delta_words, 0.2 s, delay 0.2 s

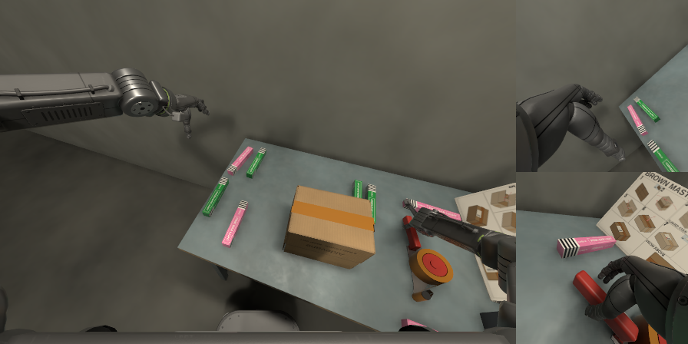R 615 720 321, -1 98 22, 100 -1 10, 50, tips 13 8 105, 20 71 105, 5 70 105, -8 34 55, -18 33 50. L -179 340 475, 9 98 19, -39 21 -90, 81, tips 13 10 103, 18 -87 105, 4 -89 105, -10 -90 102, -24 -87 86. Base. Head 0 50. Camera 764, 0 77 64, 100 0 0

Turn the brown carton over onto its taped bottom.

R right 1 up 57 near 4 tipaway 0 open 1t500500500m500500500l500500499 L right 0t500500500i500499499m500500500r501501501l500499499 B500500500
